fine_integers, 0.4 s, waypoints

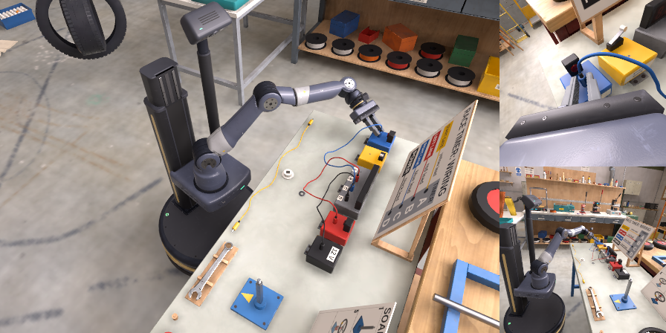R 572 491 69, 88 -14 -46, -16 -99 0, 17. Base. Camera 969 -606 1059, -49 46 -74, 72 70 -4
57231,49055,6927,26147,-2102,15824,1724,0,0,0

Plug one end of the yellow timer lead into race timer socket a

56872,49061,7172,26127,-2069,15829,3003,33,-25,-1
